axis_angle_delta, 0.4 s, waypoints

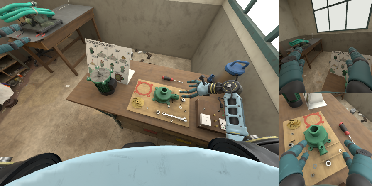R 455 -349 160, 51 51 -69, 71 -70 0, 93, tips 19 -54 131, 19 55 132, -19 55 132, -19 -55 132. L 477 425 528, 100 4 -7, 3 -99 -14, 112, tips 19 66 131, 19 -66 131, -19 -66 131, -19 66 131. Base. Camera 121 -5 674, 53 -4 -84, -8 -100 0

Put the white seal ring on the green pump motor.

right position: -0.5 -2.0 -7.4; rotation: -0.42 0.38 0.82 7.5; gripper: 5.8; thumb: 0.0 1.9 0.0; index: 0.0 -1.8 0.0; middle: 0.0 -1.8 0.0; ring: 0.0 1.8 0.0
left position: 0.0 0.0 0.0; index: 0.0 0.0 0.0; middle: 0.0 0.0 0.0
